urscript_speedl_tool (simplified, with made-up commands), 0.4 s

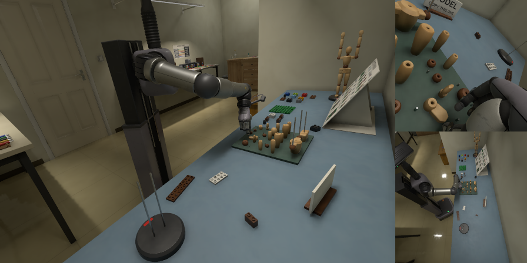R 195 378 787, 13 99 -6, -39 0 -92, 12, tips 12 22 105, 13 56 105, 5 37 62, -9 34 55. Base. Camera 1143, -5 40 91, 99 12 0

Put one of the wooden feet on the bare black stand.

speedl(in_tool([0.024, 0.006, 0.013, -0.02, 0.01, 0.02]), a=5)
rq_move(216)
set_thumb([0.000, 0.000, 0.000])
set_index([0.000, 0.000, 0.000])
set_middle([0.000, 0.000, 0.000])
set_ring([0.000, 0.000, 0.000])
set_base([0.000, 0.000, 0.000])
